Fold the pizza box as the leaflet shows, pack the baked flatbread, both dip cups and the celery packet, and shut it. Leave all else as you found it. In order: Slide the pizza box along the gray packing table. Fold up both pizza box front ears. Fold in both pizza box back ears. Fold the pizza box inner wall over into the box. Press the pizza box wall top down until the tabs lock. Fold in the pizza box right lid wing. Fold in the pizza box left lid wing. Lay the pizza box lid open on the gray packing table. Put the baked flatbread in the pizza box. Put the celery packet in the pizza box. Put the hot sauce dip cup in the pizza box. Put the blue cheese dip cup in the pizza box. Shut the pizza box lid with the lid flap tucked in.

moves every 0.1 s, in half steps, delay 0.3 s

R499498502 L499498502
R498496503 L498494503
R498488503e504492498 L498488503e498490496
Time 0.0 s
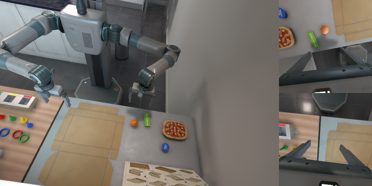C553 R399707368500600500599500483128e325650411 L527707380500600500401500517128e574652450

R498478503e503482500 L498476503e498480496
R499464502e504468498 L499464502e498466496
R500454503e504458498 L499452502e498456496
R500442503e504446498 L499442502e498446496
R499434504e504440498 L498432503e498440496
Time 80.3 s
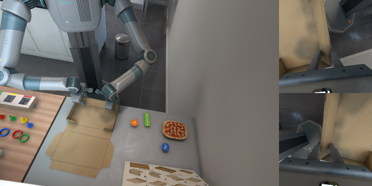C553 R429735394504598521484521404041e343659379 L481735385503598520517479596041e532655436

R501498506500500500500 L501498506500500500490
R501500506499500502500 L501500506500500500490
R500500503497500500500 L500502503498500499490
R500500503493500502500 L500502503494500501490
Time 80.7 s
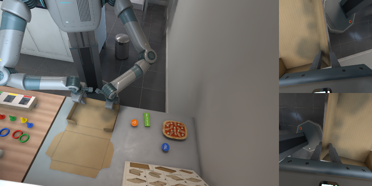C553 R430735395504598520484520403028e342660379 L481735386503598519517480597028e533656437

R499500502490500503500 L500500503489500501490
R500500503488500503500 L500500503485500503485
R499498504485500503500 L499498504482500504500
R501498506485500503500 L501498506482500504500
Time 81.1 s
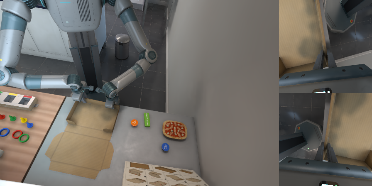C553 R430735395503599515484516403014e343660379 L481735386503599516517483597015e534656438

R501498506485500503500 L499498507485500503500
R501498506490500503500 L499498507490500503500
R499498504494500501500 L499498504494500501500
R499498502497500500500
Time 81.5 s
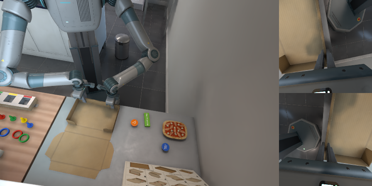C553 R430734395501600504483504402009e345660379 L481734386501600504517496598009e538656443

R499498502
hold
hold
R500498503499500502514 L500498503
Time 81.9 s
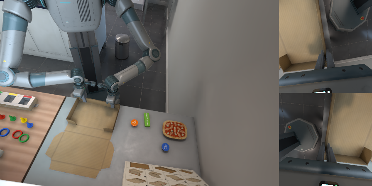C553 R430734395500600500483501401008e346661379 L481734386500600500517500599008e540657446

hold
hold
hold
L499498502
hold
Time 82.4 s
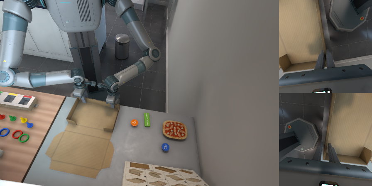C553 R430734395500600500483500401022e347661379 L481734386500600500517500599008e540657446

R499486502
R499464502
R500442500
R500432500
R501440498
R503462500
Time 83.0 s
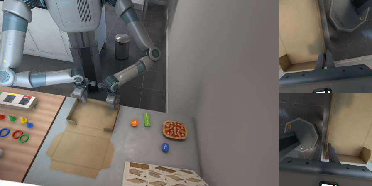C553 R430732395500600500483500401022e347661379 L481734386500600500517500599008e540657446

R506482502500500500478
R508494503
R508498503
R506502502
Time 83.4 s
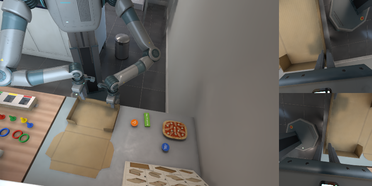C553 R430723395500600500483500401022e347657376 L481734386500600500517500599008e540657446

hold
hold
hold
hold
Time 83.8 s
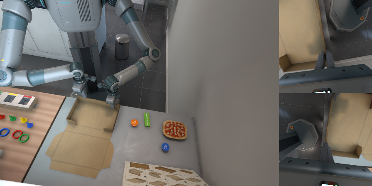C553 R431722395500600500483500401000e349657376 L481734386500600500517500599008e540657446

R499502502 L499498502499500502505
R499506502
R499514502
R499520502
R499524502
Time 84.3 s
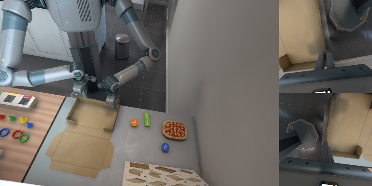C553 R432723395500600500483500401000e349657376 L481734386500600500517500599009e540657446

R499526502
R499530502
R499532502 L497496500500502500510
hold
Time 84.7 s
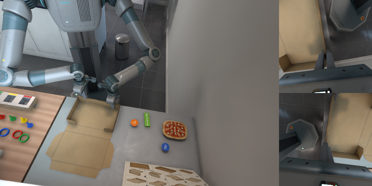C553 R432725395500600500484500401000e349658377 L481735386500600500517500599009e540657446

hold
L501498498500500500500
L501498498
L501494498500500500495
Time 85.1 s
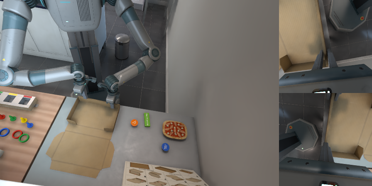C553 R432725395500600499484499401000e349658377 L480734387500600500517500598019e540657446

L501490498
L501488498500500500495
L501490498
hold
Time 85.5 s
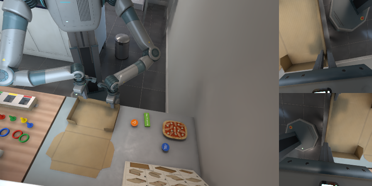C553 R432725395500600499484499401000e349658377 L481734386500600500517500598014e540657446

hold
hold
L501494498
hold
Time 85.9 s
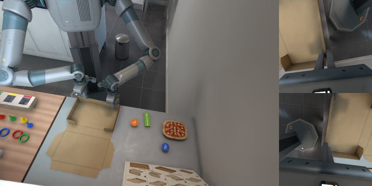C553 R432725395500600500484500401000e349658377 L481733387500600500517500599010e540657446

hold
R498522503 L501496498500500500495
R498512503 L501496498500500500495
R496496502 L501496498500500500495
R492474501501500498510
R481450498504500498507
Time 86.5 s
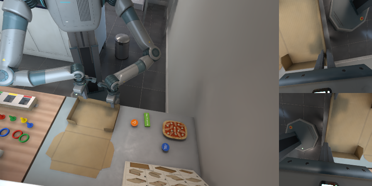C553 R432725395500600500483500401000e349658377 L481733386500600500517500599009e540656446

R474426495505502497507 L499498504
R459420491508502496500 L497500508493500499500
R447422487508502496508 L497500508486500502500
R438424482511502496500 L499500507479500504500
